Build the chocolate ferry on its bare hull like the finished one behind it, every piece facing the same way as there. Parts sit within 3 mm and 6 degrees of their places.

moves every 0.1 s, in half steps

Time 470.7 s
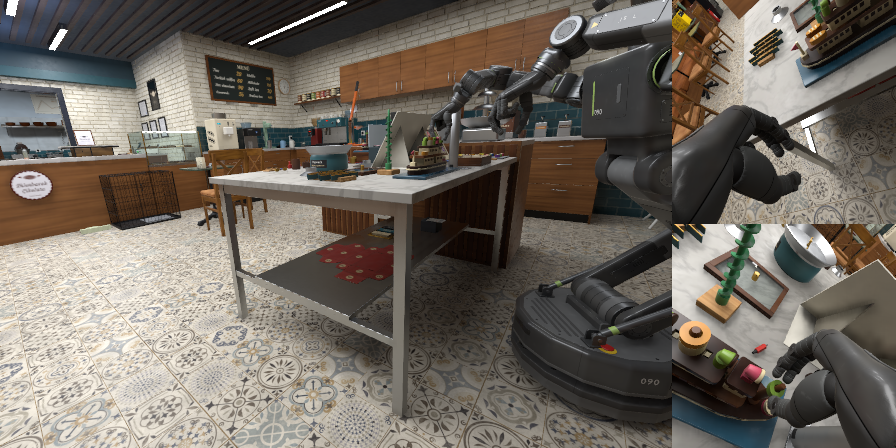C516 R610502558499600499423500564023t515526625i524563625m507564625r490543556l478542551e685442599 L621501452500600501587500451025t515473625i524433625m506433625r490459566l478461559e676461369

R504444504500496500500t500488500i500515500m500514500r500499504
R517422514500484500500t500487499i500516500m500515500r501497504l501498506e536468518
R534406528500472500500t500492499m500510500r500499505
R556400543500466500500l500500503
R572408556500464500500r500501503l500500502
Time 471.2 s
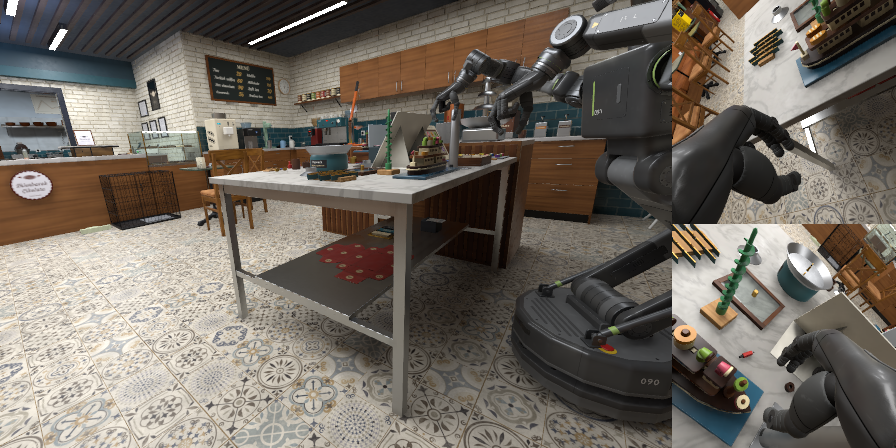C516 R617482565499600499413500548053t514513624i524581625m507580625r490540564l478540558e696436606 L621501452500600501587500451025t515473625i524433625m506433625r490459566l478461559e676461369

R573422560500466500500r500500502
R566432556500470500500r500500502
R550444549501474499500l501500501
R539452546501478499500
R525456552501478499500e546508519
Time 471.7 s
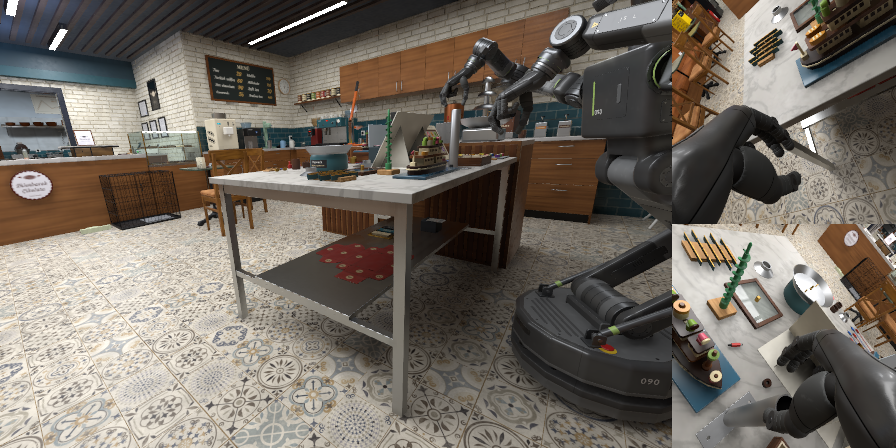C516 R630467578500600499404500526053t514512624i524581625m507581625r490540566l479539559e715439618 L621501452500600501587500451025t515473625i524433625m506433625r490459566l478461559e676461369

R509454562500476500500
R477460578500470500500
R446476587500466500500
R425514583501464499500
R423554570501462499500
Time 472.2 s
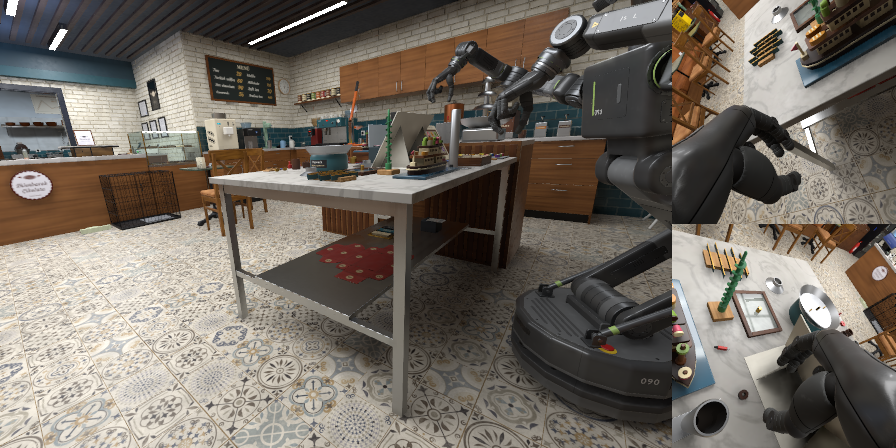C516 R620464597501600499400501499053t514512624i524581625m507581625r490540566l479539560e715441619 L621501453500600500587500451025t515473625i524433625m506433625r490459566l478461559e676461369

R438590549501462501500e469538500
R458610535501462501500e479544505
R473624522501462501500e485550507
R482626516501462501500e489554506
R489616509501466501500
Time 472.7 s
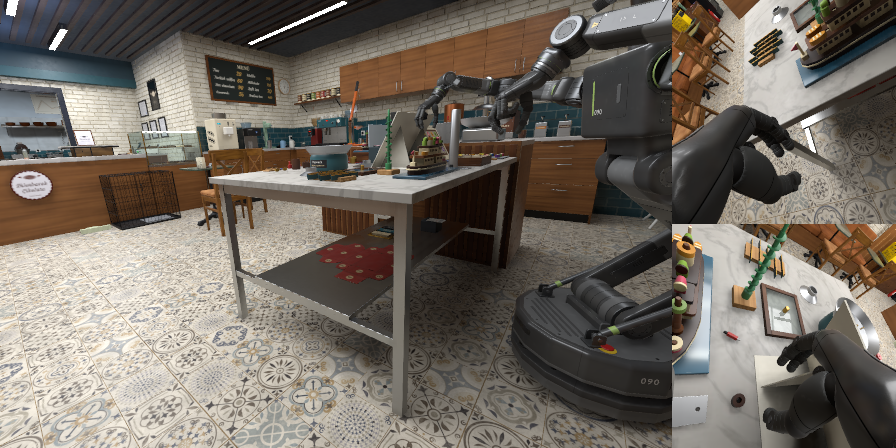C516 R610492605501600500405501467053t514512624i524581625m507581625r490540566l479539560e709452620 L621501453500600500587500451025t515473625i524433625m506433625r490459566l478461559e676461369

R492602506501470501500
R496586501501474501500
R499572501500478500500
R499564501499482501500
R500566500500482500500
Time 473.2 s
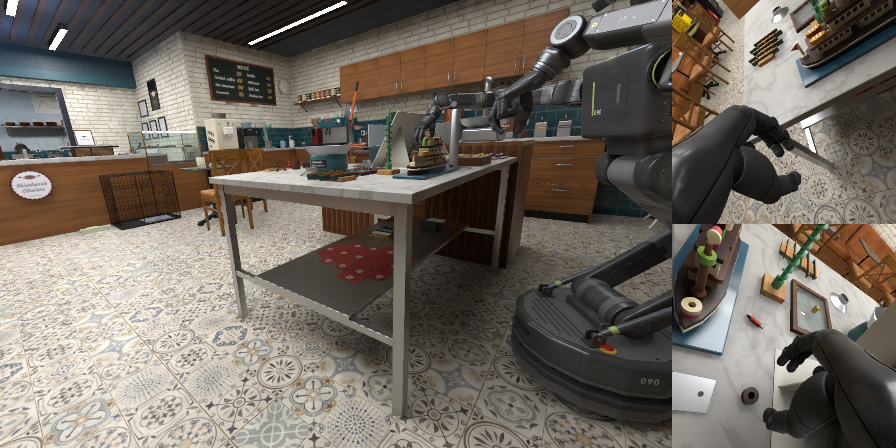C516 R609513605501600500414500449053t514512624i524581625m507581625r490540566l479539560e705462619 L621500453500600500587500451025t515473625i524433625m506433625r490459566l478461559e676461369

R501572501501480501500e486530495
R500570500501478501500e483528492
R501556501500484500500e486524492
R501538499e491518494
R503516500
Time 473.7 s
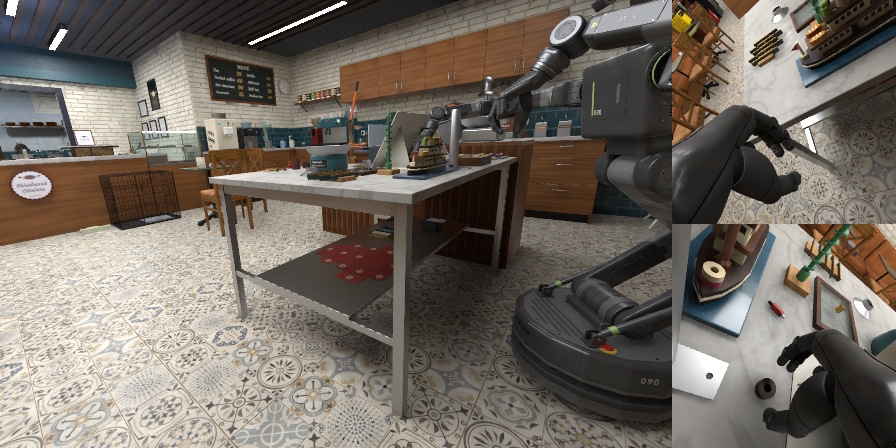C516 R609527606501600500421501439053t514512624i524581625m507581625r490540566l479539560e702469618 L621501453500600500587500451025t515473625i524433625m506433625r490459566l478461559e676461369

hold
hold
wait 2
R501506499t501506500i500495500m500495500
R500516497500498503500
R501526496i500495500m500495500
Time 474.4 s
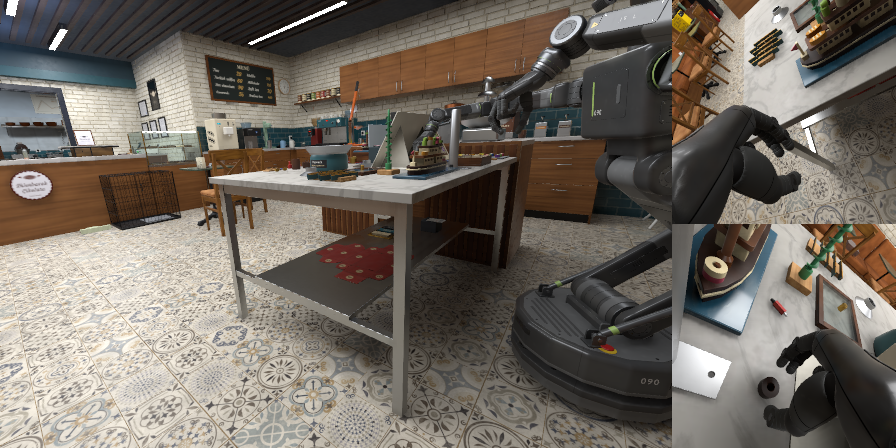C516 R609529606500600500421500439046t515516624i524577625m507577625r490540566l479539560e702470618 L621501453500600500587500451025t515473625i524433625m506433625r490459566l478461559e676461369

R501528499t500504500i500495500m500495500
R501522499i500495500m500495500
R501516499t500503500i500495500m500495500
R501506499t500503500i500495500m500495500
Rt500503500i500495500m500495500
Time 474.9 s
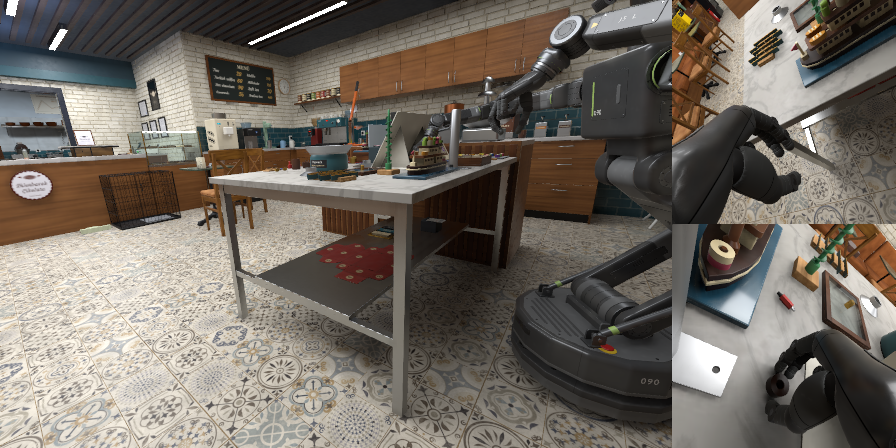C516 R609534605500600500421500438034t515521624i524570625m507569625r490540566l479539560e702473617 L621501453500600500587500451025t515473625i524433625m506433625r490459566l478461559e676461369

Rt500503500i500495500m500495500
Rt500503500i500495500m500495500
Rt500503500i500495500m500495500
Rt500503500i500494500m500495500
Rt499501500i500494500m500495500
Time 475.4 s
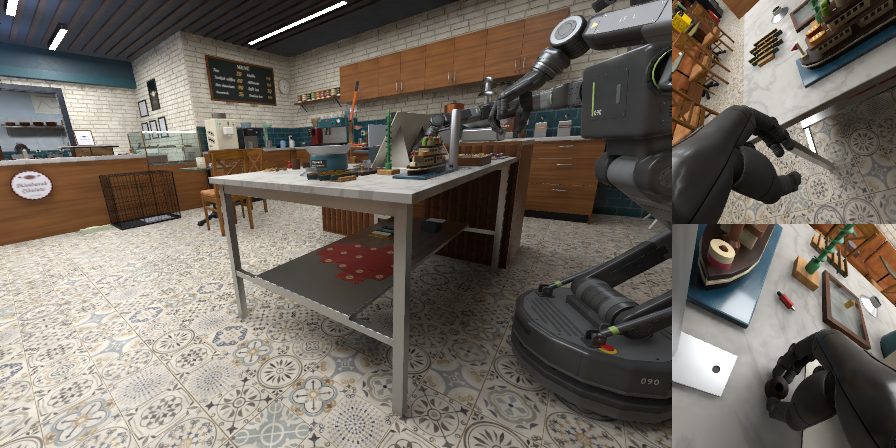C516 R609534605499600500421500438023t516524624i524562626m507562625r490540566l479539560e702473617 L621501453500600500587500451025t515473625i524433625m506433625r490459566l478461559e676461369

Rt500501500i500499500m500499500
Rt500507499i499499499m500499499r500500499l500500499
Rt501512498i499497498m500497498r500500497l500500497
Rt501512497i499495498m499496498
R501492499t501512497i499493498m499493497r500500497l501500497
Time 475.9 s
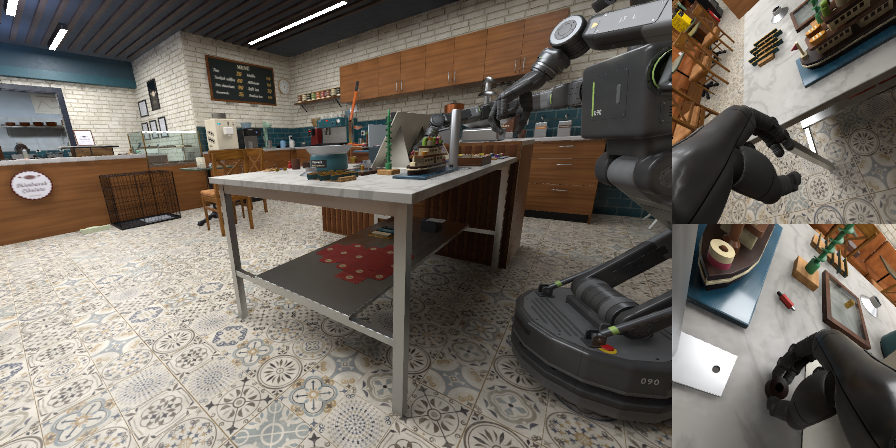C516 R609534605499600500421500438021t515526624i524561625m506562625r490540563l479539557e702473617 L621501453500600500587500451025t515473625i524433625m506433625r490459566l478461559e676461369

R503482500r500500497
R503466500500502500500l501501498
R501450499500506500500m500494498r500500497l500500498
R500432497500508500500e507466504
R501416496500512500500r500501497l500500498e511460505
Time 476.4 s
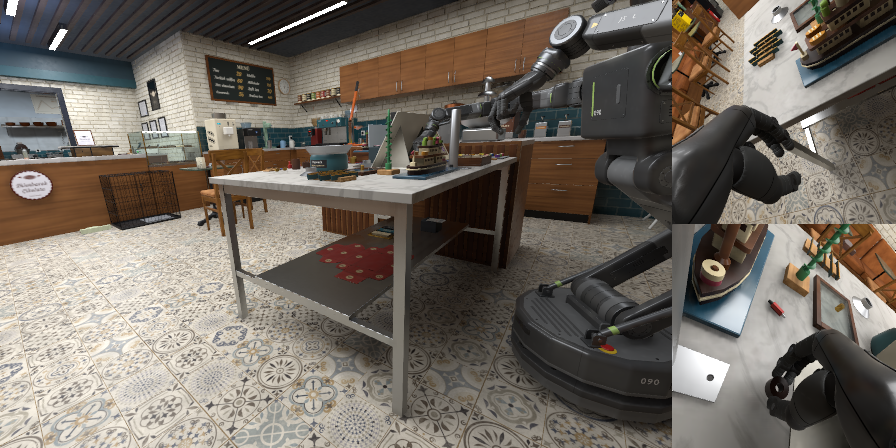C516 R608526605500600500419500441020t515526624i524561625m506561625r490540559l479540554e703469618 L621501453500600500587500451025t515473625i524433625m506433625r490459566l478461559e676461369

R501412496500512500500e510460504
R500418494500512500500e507466501
R498426493500510500500r500501498l500501499e501468499
R498430490500510500500
R498422484500510500500
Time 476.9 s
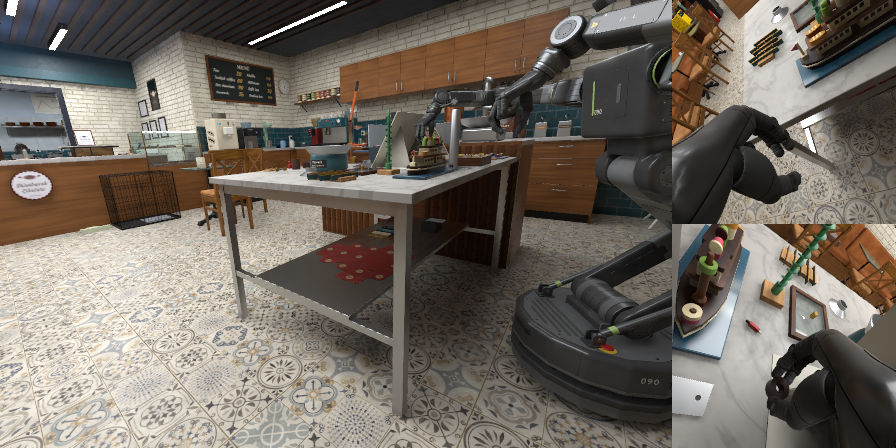C516 R608506604499600500414500449019t516526624i524560625m506561625r490542557l478541552e705460619 L621501453500600500587500451025t515473625i524433625m506433625r490459566l478461559e676461369

R495404476500514500500r499501499l500501499
R490392459500516500500
R484394437500518500500e480446480
R478418411500518500500e471448472
R472456392501520499500e464458468
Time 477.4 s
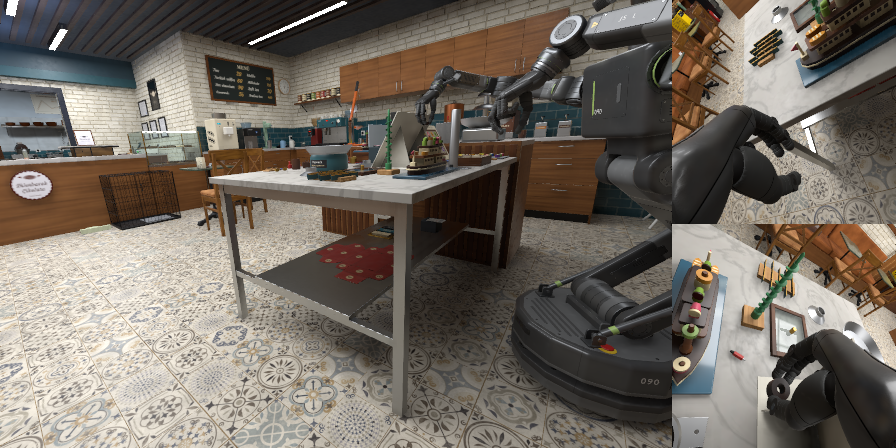C516 R605483592499600500408499461018t516527624i524558625m506561625r490542556l478542551e702449615 L621500453500600500587500451025t515473625i524433625m506433625r490459566l478461559e676461369

R469490377501520499500i499497499m500493497r500501500e453470462
R464500373500520500500e448470455
R466508372499520501500e446472450
R467512373499520501500e443472441
R470516376499518501500
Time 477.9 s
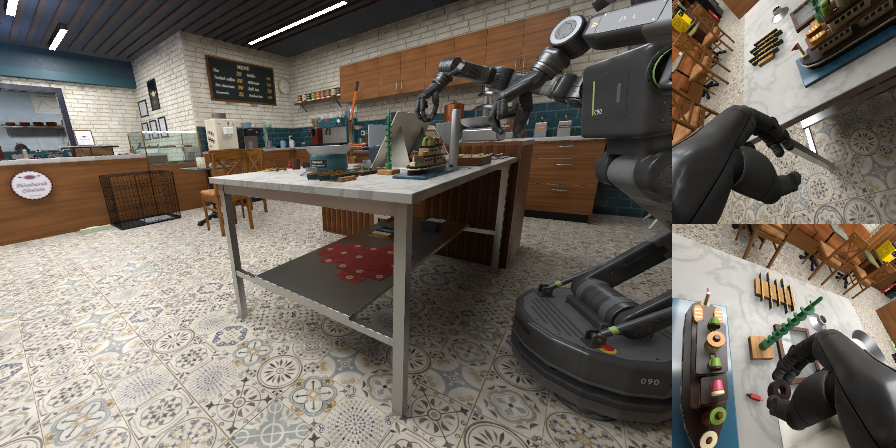C516 R597483561500600500403500478018t516527624i523558625m506561625r490543556l478542551e690441603 L621501452500600500587500451025t515473625i524433625m506433625r490459566l478461559e676461369

R469522377500518500500
R472526394500518500500t499511498i500498500
R479538421500514500500
R489544451499510501500e473504465
R497538477
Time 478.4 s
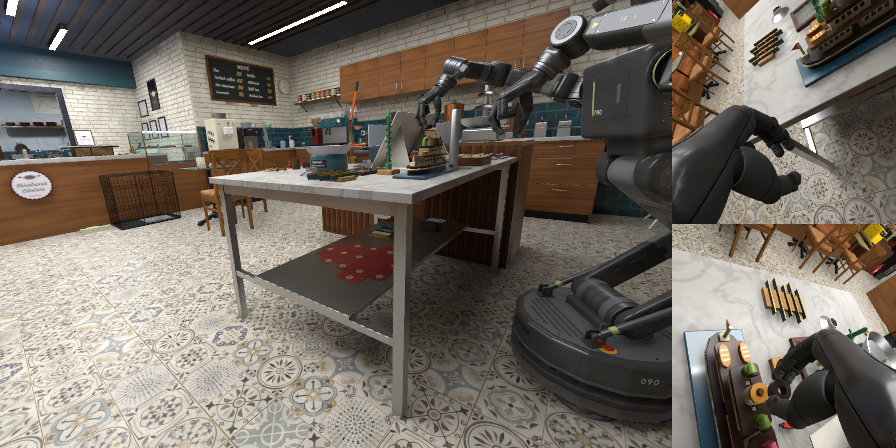C516 R591492537501600501400501490018t516527624i524558625m506562626r490543556l478542551e677440589 L621501452500600501587500451025t515473625i524433625m506433625r490459566l478461559e676461369

R501524496
hold
hold
hold
hold
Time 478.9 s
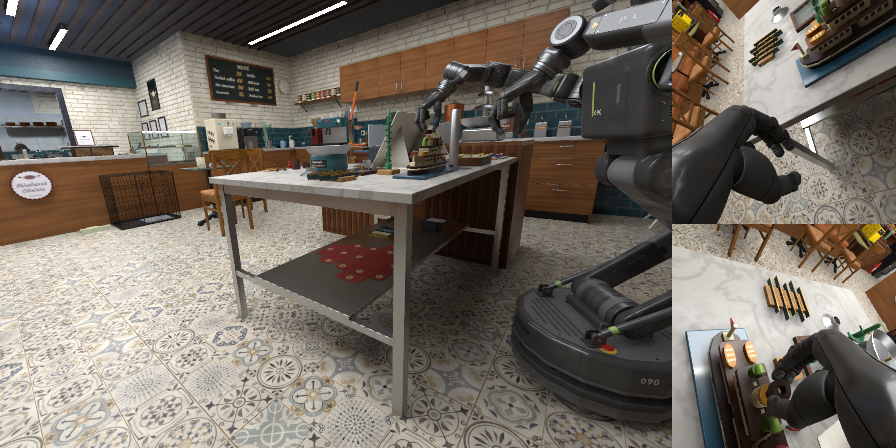C516 R591495536500600500400500491018t516527624i524558625m506562626r490543556l478542551e677441588 L621501452500600501587500451025t515473625i524433625m506433625r490459566l478461559e676461369

hold
hold
R501498504
hold
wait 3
R506500500
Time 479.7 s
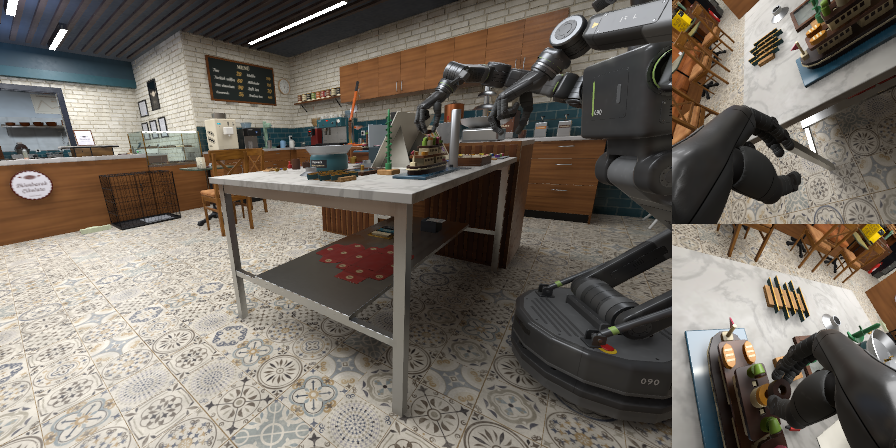C516 R591495536500600500400500491018t516527624i524558625m506562626r490543556l478542551e677441588 L621501452500600501587500451025t515473625i524433625m506433625r490459566l478461559e676461369

R506502497503500500500
R507502496
R507502496
R506504497t498511497i500499499m500492496
R503506500
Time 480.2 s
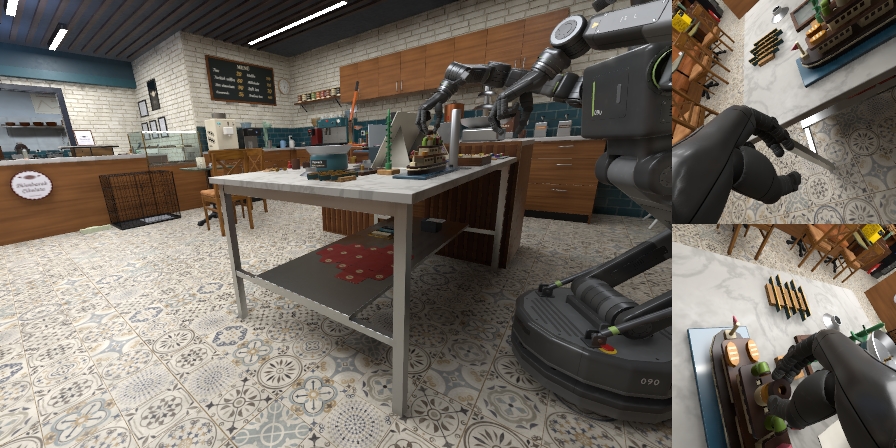C516 R592497535500600502400500491018t515527624i524558625m507562625r490543556l478542551e677441588 L621501452500600501587500451025t515473625i524433625m506433625r490459566l478461559e676461369

R503508500
R503506503
R503506503
R503504503
R503504500
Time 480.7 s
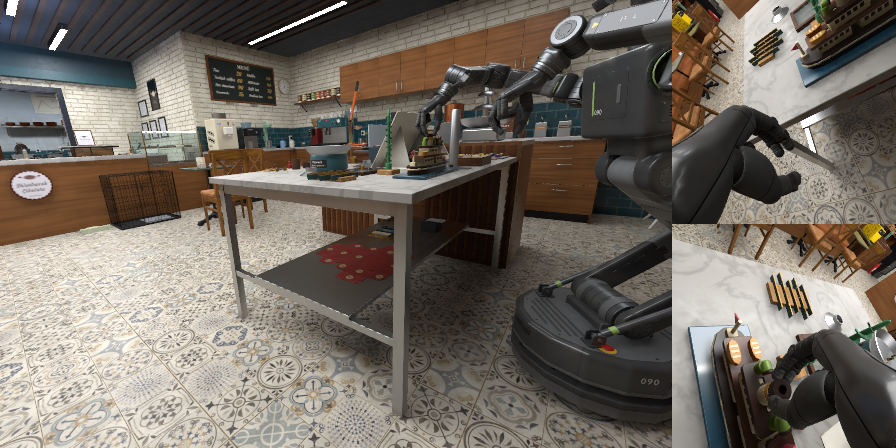C516 R592499535500600501400500491018t514527624i524558625m507562625r490543556l478542551e677442588 L621501452500600501587500451025t515473625i524433625m506433625r490459566l478461559e676461369

hold
hold
Rt501511497
hold
Rt500505499i500499500m500496499
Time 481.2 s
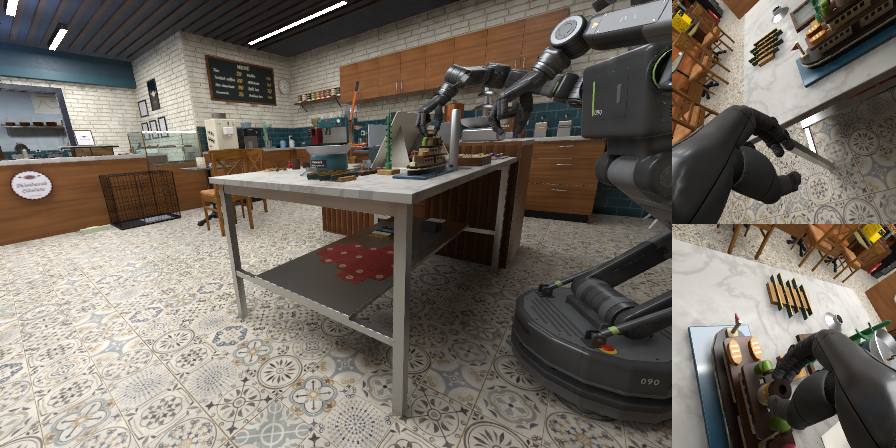C516 R592499535500600502400500491018t515527624i524558625m507562625r490543556l478542551e676442588 L621501452500600501587500451025t515473625i524433625m506433625r490459566l478461559e676461369

R501498501t499500500i500499500m500500501
R503496503t499499500i500501500m500501500
Rt500499500i500502500m500502500
R503492503t500498500i500503500m500502499
R501484501t500497500i500504500m500503500
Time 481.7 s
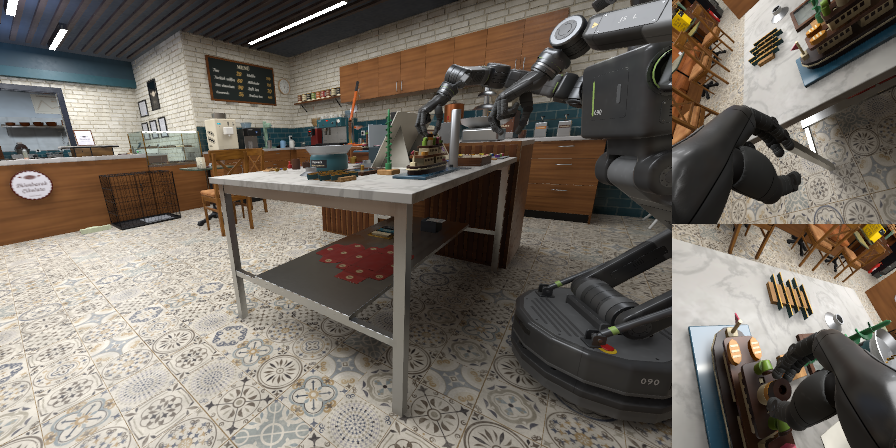C516 R592498535500600502400500491024t515524624i524561625m507565625r490543556l478542551e677442588 L621501452500600501587500451025t515473625i524433625m506433625r490459566l478461559e676461369

R504468501t500494500i500511500m500508500r500499504l501498502
R508454500500496500500t500496500l501498503
R530442504500490500500t500499500i500507500r500498507l501498506
R560438510500482500500i500503500r500500504e542472538
R589438514499478501500r500501503l500499503e560470556
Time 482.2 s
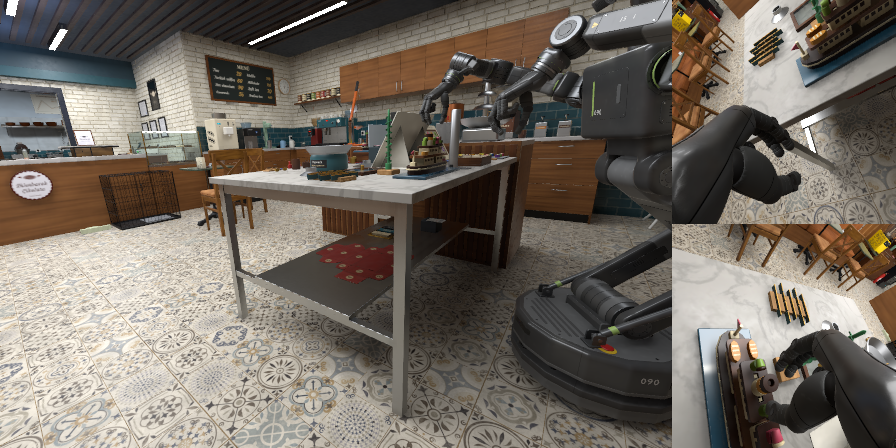C516 R599486536500600502402500483036t515521624i524572625m507572625r490542563l479539557e681438592 L620501452500600501587500451025t515473625i524433625m506433625r490459566l478461559e676461369

R612450517499476499500r500500502l500500502e575482570
R622460518499476499500e577492570
R622468518499476499500l500500502e579500565
R613474515499476499500r500499501e576504557
R596488513499480499500
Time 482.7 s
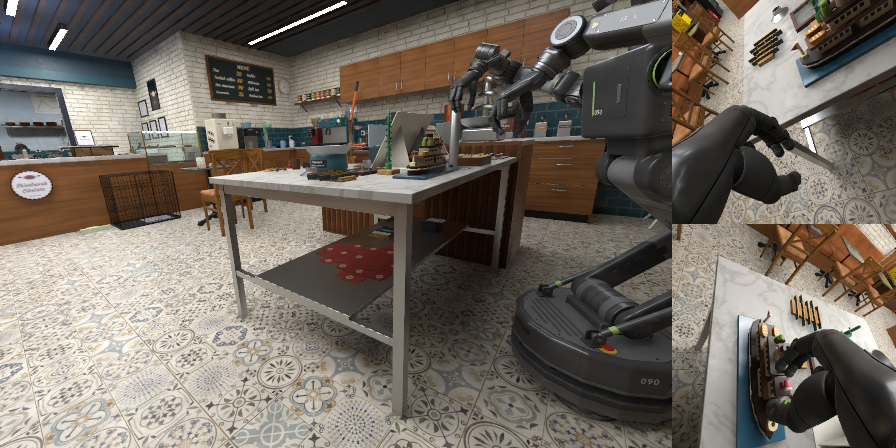C516 R627478541499600500407499463036t515521624i524572625m507572625r490541565l478539559e700435608 L621501452500600501587500451025t515473625i524433625m506433625r490459566l478461559e676461369

R569500509499486499500r500499501
R540514505500492497500
R518518501500496497500
hold
hold
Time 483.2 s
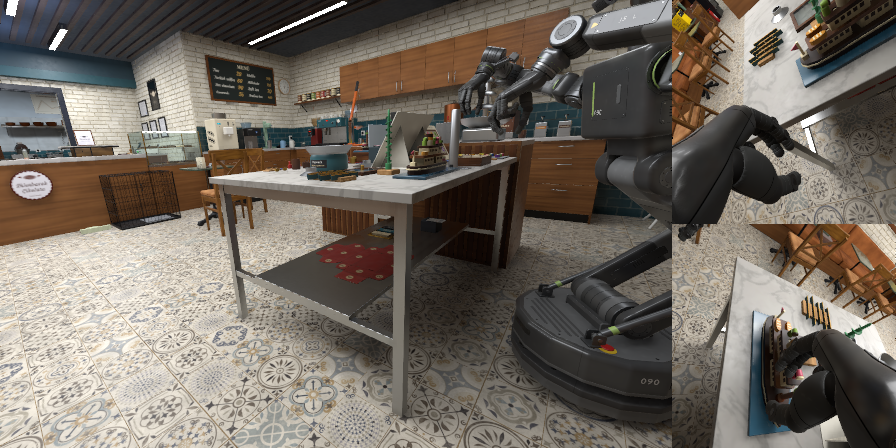C516 R634480542500600500409500458036t515521624i524572625m507572625r490540566l478539560e706438613 L621501452500600501587500451025t515473625i524433625m506433625r490459566l478461559e676461369

hold
hold
hold
hold
hold
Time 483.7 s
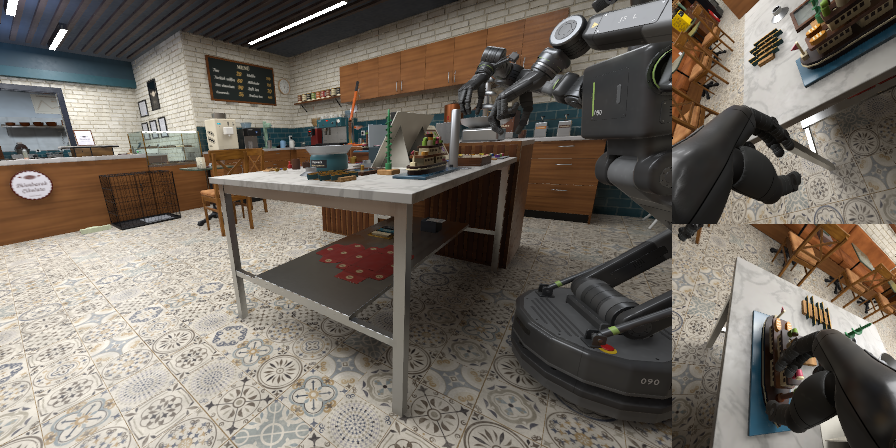C516 R634480542500600500409500459036t515521624i524572625m507572625r490540566l478539560e705438613 L621501452500600501587500451025t515473625i524433625m506433625r490459566l478461559e676461369

hold
hold
hold
hold
hold
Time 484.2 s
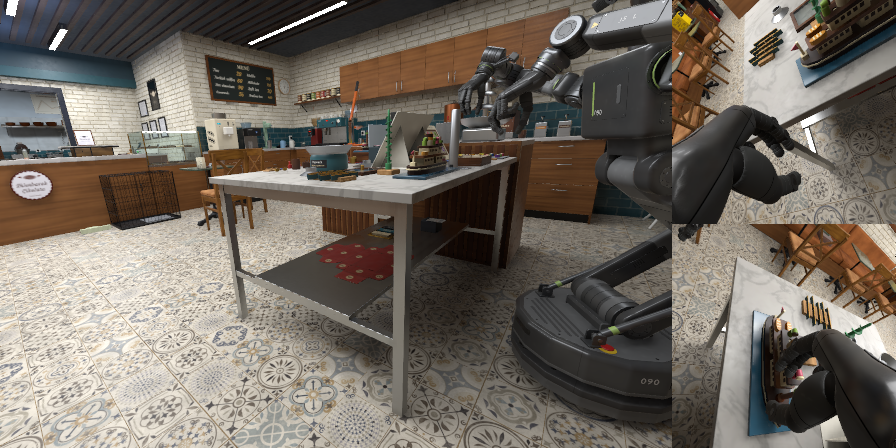C516 R634480542500600500409500459036t515521624i524572625m507572625r490540566l478539560e705438613 L621501452500600501587500451025t515473625i524433625m506433625r490459566l478461559e676461369

done
